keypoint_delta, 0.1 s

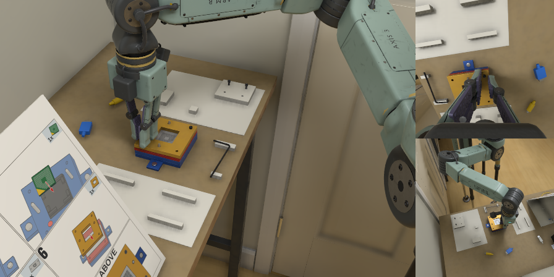R -105 546 663, 0 100 0, -88 0 48, 13. Base. Camera 594, 2 64 76, 100 -3 0

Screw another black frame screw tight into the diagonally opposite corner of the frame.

R497500500504500517496500483 B500500500
